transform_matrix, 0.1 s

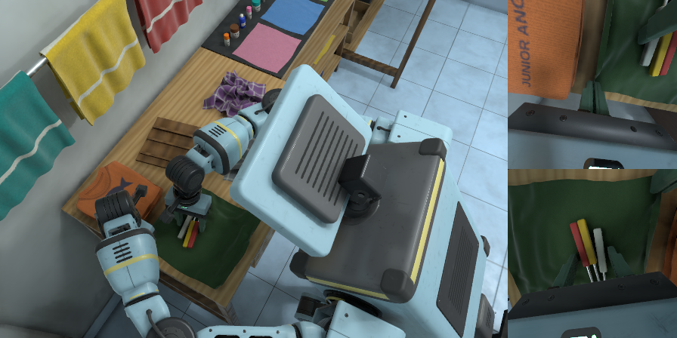R 543 114 818, -4 25 -97, 99 13 -1, 56. L 639 208 833, 1 0 -100, -100 9 -1, 2. Base. Camera 217 372 1811, 21 -43 -88, -91 -41 -2
right matrix: -0.128 0.991 -0.039 0.543 0.959 0.134 0.252 0.114 0.255 -0.005 -0.967 0.818; gripper: 0.056
left matrix: -0.093 -0.996 0.006 0.639 -0.996 0.093 -0.003 0.208 0.003 -0.007 -1.000 0.833; gripper: 0.002
base: 0.000 0.000 0.000

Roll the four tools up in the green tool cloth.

right gripper: 0.053
left matrix: -0.092 -0.996 0.006 0.638 -0.996 0.092 -0.003 0.208 0.002 -0.007 -1.000 0.834; gripper: 0.004
